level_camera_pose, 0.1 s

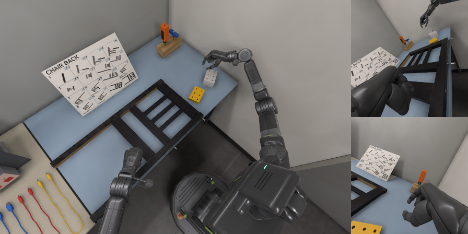R 237 766 710, -51 86 -9, -73 -37 57, 11, tips 15 29 124, 16 65 126, 7 43 74, -10 41 66, -22 39 60. L -116 854 187, 12 94 32, -6 33 -94, 0, tips 21 -44 80, 18 -48 124, 6 -44 75, -10 -41 66, -22 -39 60. Base. Camera 930, 6 90 43, 100 -7 0
R559691427449586491427463557011t500500500i500500500m500500500r500500500l500500500 L471714297512594532494533406000t500500500i500500500m500500500r500500500l500500500 B500500500

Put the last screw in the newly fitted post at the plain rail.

R566695431463593495425473560011m500500499 Lt500501501l499500500
